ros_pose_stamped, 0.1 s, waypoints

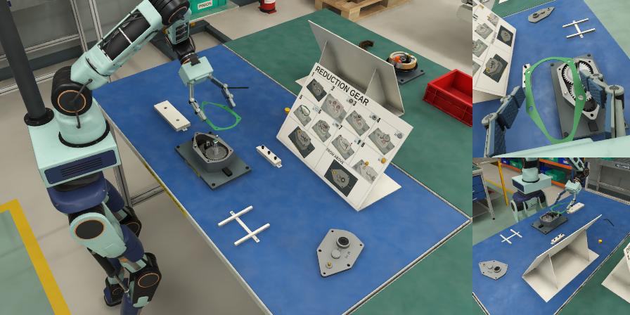R 457 -22 154, 14 -79 -60, -99 -17 -1, 104. Base. Camera -28 -1157 1057, 32 67 -67, 90 -45 -1
pose: {position: {x: 0.4565, y: -0.0215, z: 0.1539}, orientation: {x: 0.680, y: -0.579, z: 0.347, w: 0.286}}
gripper: {position: 0.1035}
base: {forward: 0.0000, left: 0.0000, turn_left: 0.000}

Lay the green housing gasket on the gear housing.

pose: {position: {x: 0.4163, y: -0.0574, z: 0.1439}, orientation: {x: 0.677, y: -0.581, z: 0.343, w: 0.293}}
gripper: {position: 0.1002}
